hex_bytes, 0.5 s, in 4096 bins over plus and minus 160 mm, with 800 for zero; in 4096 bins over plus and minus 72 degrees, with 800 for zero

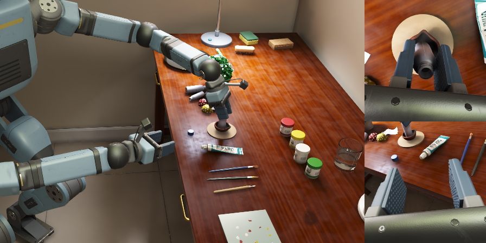R -6 877 1147, 78 14 61, 62 0 -78, 56. L 209 934 1410, 38 91 -17, -40 0 -92, 27. Camera 1014, 3 57 82, 100 -6 0

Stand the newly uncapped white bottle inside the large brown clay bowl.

8008008018008008006757EF8058108008008007D8
